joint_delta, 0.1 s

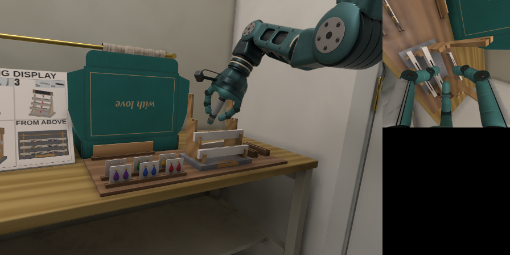R joints 6 10 96 28 -102 35, 529 17 157, 60 1 -80, 59 -69 43, 32, tips 0 -24 153, 21 12 152, -21 12 153. Torso joints 831. Base. Camera -99 390 254, 89 -42 -19, -42 -90 6

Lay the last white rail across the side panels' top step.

R500457538476565421501t500500500i500501500m500500500 B500500500
